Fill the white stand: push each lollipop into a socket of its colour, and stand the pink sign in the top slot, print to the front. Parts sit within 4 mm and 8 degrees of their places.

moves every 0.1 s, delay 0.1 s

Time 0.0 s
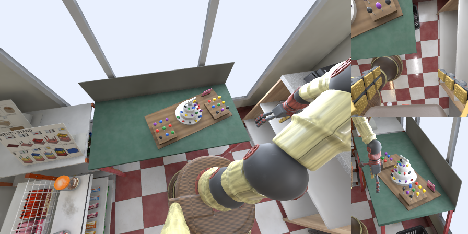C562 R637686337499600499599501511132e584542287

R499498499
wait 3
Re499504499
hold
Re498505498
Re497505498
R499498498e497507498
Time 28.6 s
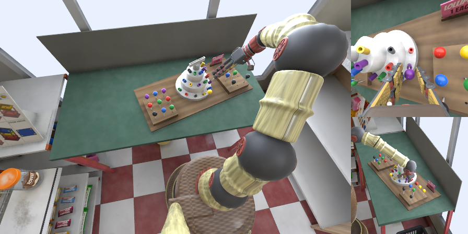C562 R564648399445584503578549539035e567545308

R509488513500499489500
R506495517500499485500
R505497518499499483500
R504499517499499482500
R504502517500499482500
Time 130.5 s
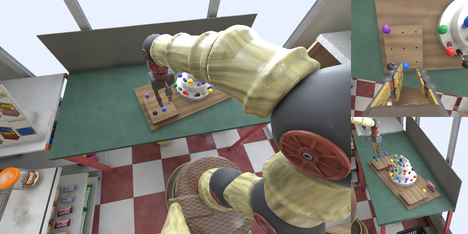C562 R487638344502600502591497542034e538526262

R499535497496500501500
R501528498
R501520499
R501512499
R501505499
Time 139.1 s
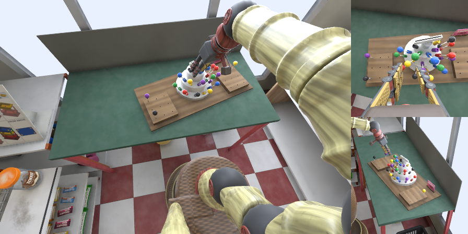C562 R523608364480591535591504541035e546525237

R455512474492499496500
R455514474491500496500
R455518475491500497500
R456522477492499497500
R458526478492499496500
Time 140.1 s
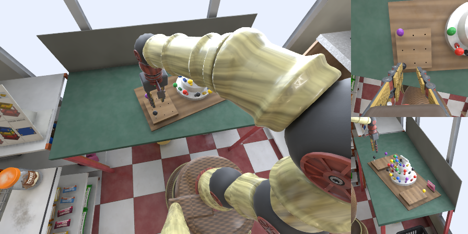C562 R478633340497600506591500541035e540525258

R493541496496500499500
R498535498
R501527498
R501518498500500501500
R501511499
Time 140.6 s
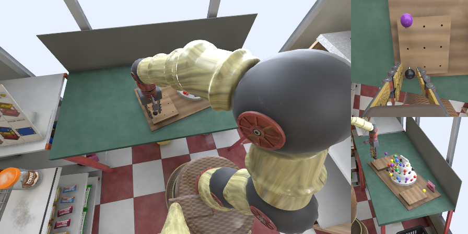C562 R474654338500600500591499541035e531529269

hold
hold
hold
hold
R501499499500500500478
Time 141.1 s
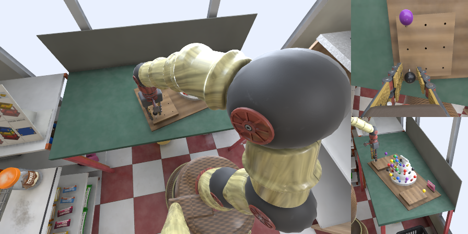C562 R474657338500600500591500541035e530530270

hold
hold
hold
hold
hold
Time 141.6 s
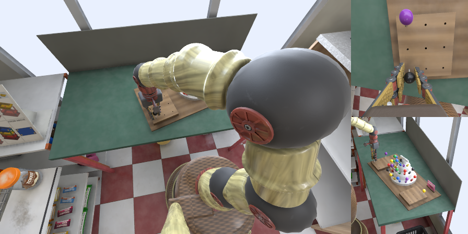C562 R474658338500600500591500541024e529530270

hold
hold
R501491500
R501477500
R503465504500497498500
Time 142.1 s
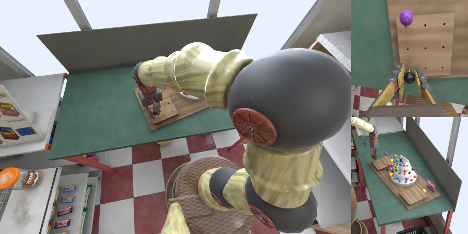C562 R474655338500600500591500541021e530530270

R507460509501491495500
R510462514501487493500
R512467517501485492500
R515470520501483491500
R517472522501483491500
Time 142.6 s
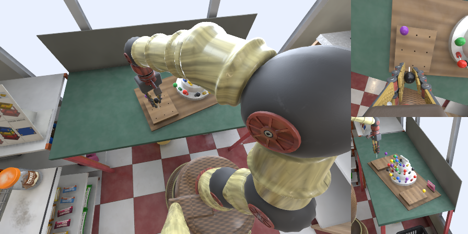C562 R478636345510599502580491559021e532527267

R517473523502483491500
R518475524502483491500
R518476524502483490500
R519478525502483490500
R520479526502483491500
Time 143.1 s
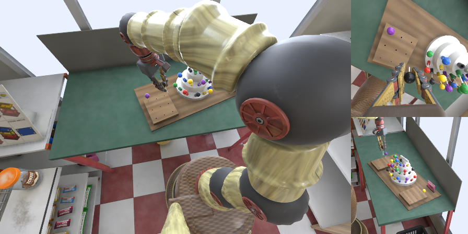C562 R487623358524597510554478581021e531526270

R521480526502484492500
R521482526502484491500
R521484527502483491500
R522487527502483491500
R524490528502483491500
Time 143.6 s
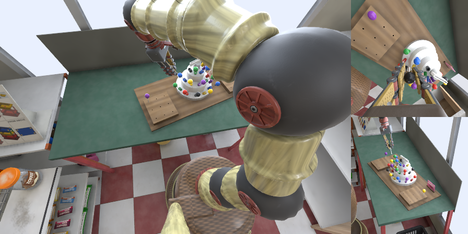C562 R498614373534592521522470593021e531526272

R524495526502484492500
R522502523502486493500
R517507517501490495500
R511509509501494497500
R506506503
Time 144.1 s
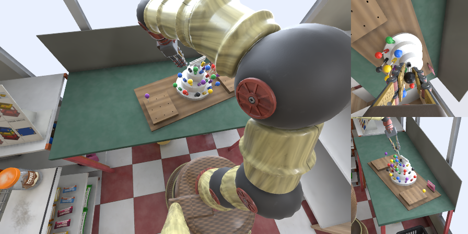C562 R509615385539587532495468595021e532527275

hold
R501498499500500500500
hold
hold
R503503500499501499500
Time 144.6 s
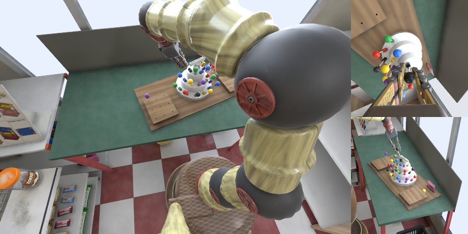C562 R509616386539586533494467594021e532527275

R504508500498502499500
R505511502
R506510503
R507508502
R506506501
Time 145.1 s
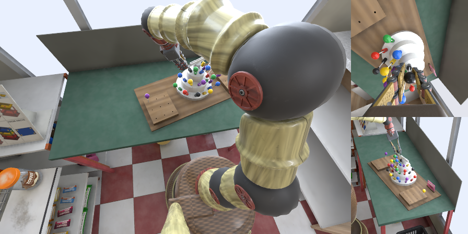C562 R511621387540586530495469595021e531528278

R506506502
R506506502
R505505501500500499500
R504504500
R504503500
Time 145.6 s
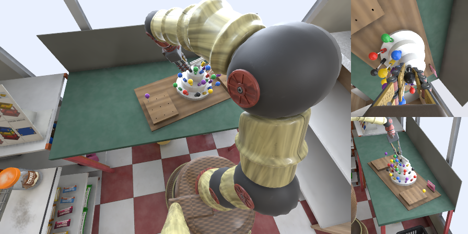C562 R513624388541586530495469595021e531529279

hold
hold
R502500500
R500498499
hold
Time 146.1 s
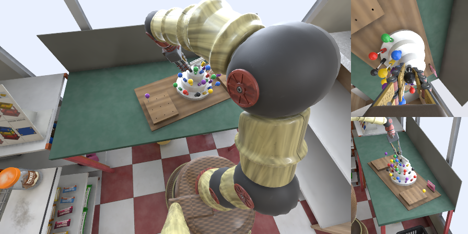C562 R513624388541586530495469595021e531529279

R500498498
hold
hold
hold
R500497499500500501512
hold
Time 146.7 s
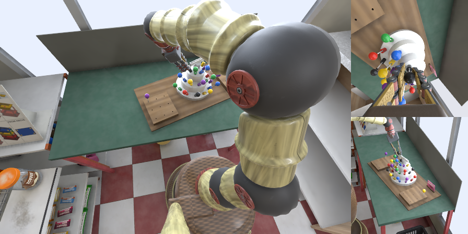C562 R512624388541586530495469595021e530529279

hold
R500497499500500500500
hold
hold
R501497498
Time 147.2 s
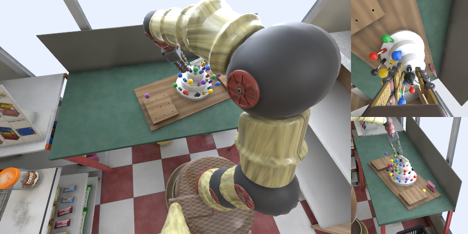C562 R512623388541586530495469595034e531529279

R494484494
R486472489500501501500
R479474487500505503500
R476485486499510505500
R473497487499514507500
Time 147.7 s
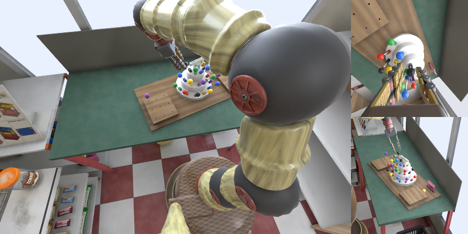C562 R505614384540587528501469595035e530527277

R472505486499516508500
R472508486499517509500
R473510486499517509500
R474512487499517509500
R474514487499517510500
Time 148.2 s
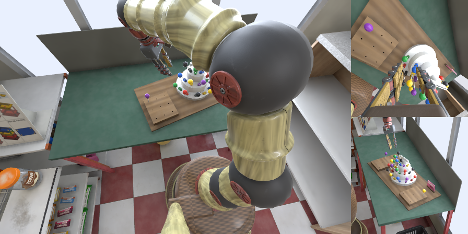C562 R489618376533593516534473590035e525529280

R474515488499517510500
R475515488499517509500
R476517488499517509500
R477519488500516509500
R478519489500516509500
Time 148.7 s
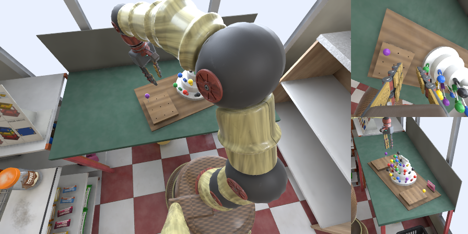C562 R475627370521598506565482574035e521531284

R479520490499517510500
R480522491499517510500
R482525491499516509500
R485528493500515509500
R490531495500513508500
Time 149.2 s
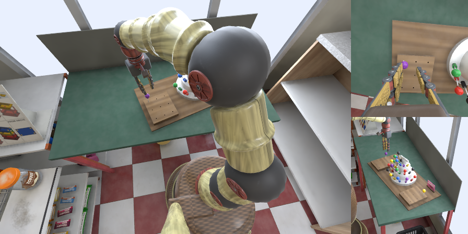C562 R463641365506600501586495550035e519534286

R496531497500508505500
R500529499
R501523499
R501515499
R501506499
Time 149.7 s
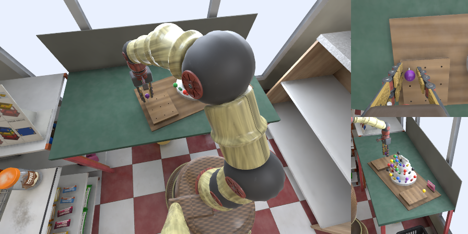C562 R461656364500600500591500541035e517537289

hold
hold
hold
R501499499500500500478
hold
hold
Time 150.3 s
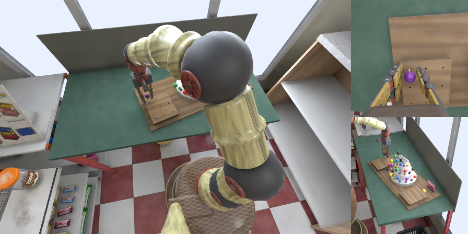C562 R461658364500600500591500541035e516537290

hold
hold
hold
hold
hold
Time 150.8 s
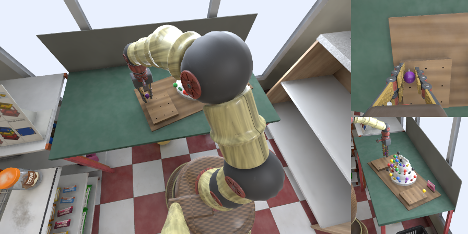C562 R461658364500600500591500541023e516537290

hold
hold
R501495500
R502484501
R503470502
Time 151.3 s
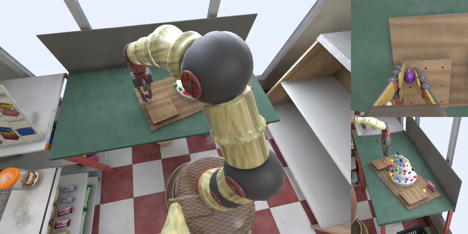C562 R461657364500600500591500541021e516537290

R508457503501500502500
R515450505502500504500
R523448506502501506500
R528450507502501507500
R531453509502501507500
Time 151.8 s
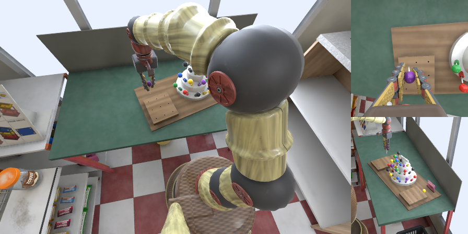C562 R468633367493600503591505541021e525531282

R535456509502500506500
R538459510502500506500
R540461510503501506500
R543464511503501506500
R546467511502501506500
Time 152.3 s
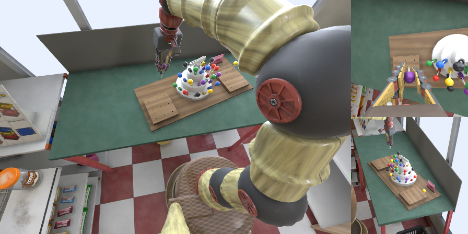C562 R488611373479598508590516540021e537526271

R548472512502501506500
R549476513503500506500
R551481513503500506500
R553487514502501506500
R554494515502501506500
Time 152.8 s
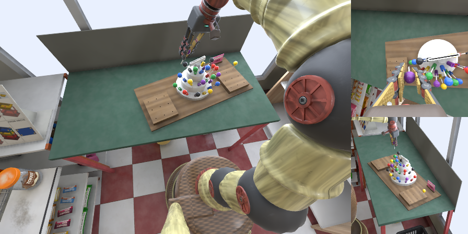C562 R514598381467594512588526541021e544524267

R554501515503501506500
R553509514503501506500
R550516514502501506500
R543524514502501506500
R535529512502500505500
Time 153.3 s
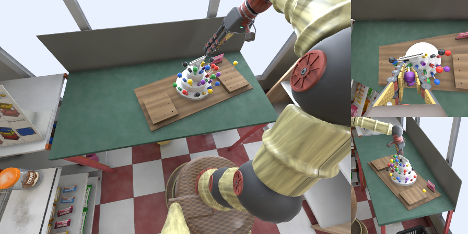C562 R542602389455588517584536541021e550526275

R522528508502500503500
R510523505502501502500
R502516502
R498509500
hold
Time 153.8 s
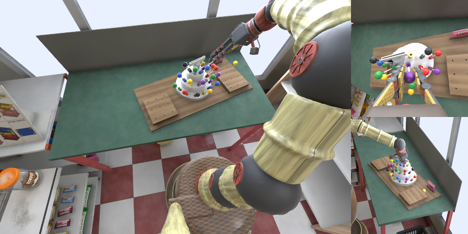C562 R550615393450585519582539541021e555529282

hold
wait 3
R499499499
hold
R499498499
hold
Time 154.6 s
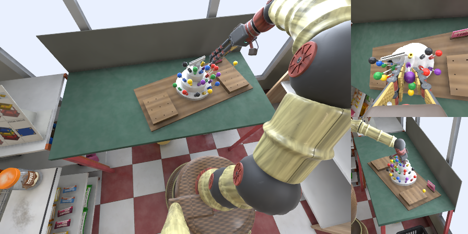C562 R550616393451585519582539541021e555529282

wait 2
R498503500499499501500
R496507501499499502500
R494509502
R494509501
R494508499
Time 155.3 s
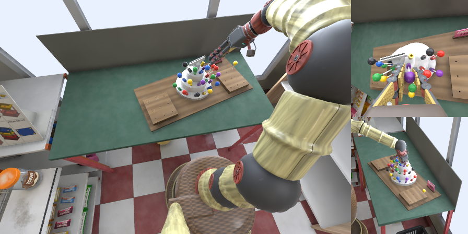C562 R548619393449584518581541541021e555530284

R494507499
R494507499
R495506499
R495505499
R496505499
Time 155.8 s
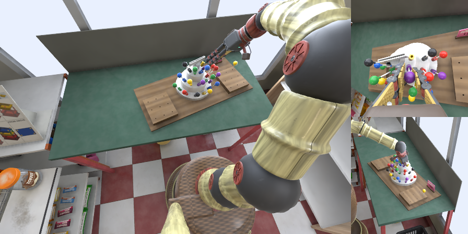C562 R546623394449584518581540542021e554531285

hold
hold
R499500499
R500498499
R500497498
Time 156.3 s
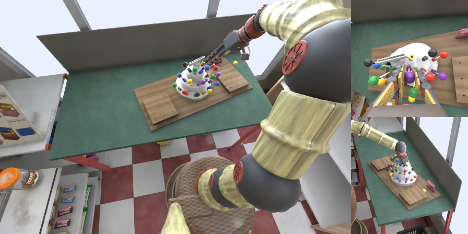C562 R545623394449584518581541542021e554531286

R500497498
hold
hold
R500497498500500500512
hold
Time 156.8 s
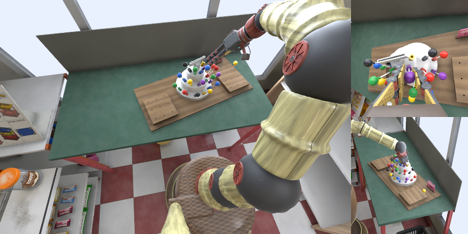C562 R545623394449584518582540541021e554531285

hold
hold
hold
hold
R500500500
